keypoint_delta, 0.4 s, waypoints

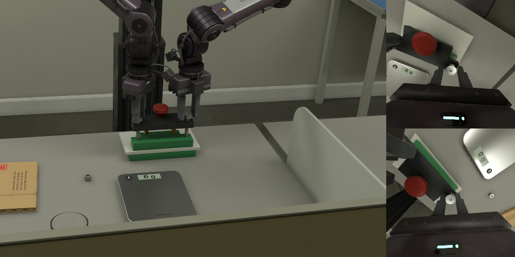R -98 788 1583, 0 100 0, -35 0 -94, 23. L 38 788 1618, 0 100 0, 82 0 57, 34. Base. Camera 917, 3 46 89, 100 -7 0

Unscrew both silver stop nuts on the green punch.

R500500500504500509497500490 L500500500496500498503500504 B500500500
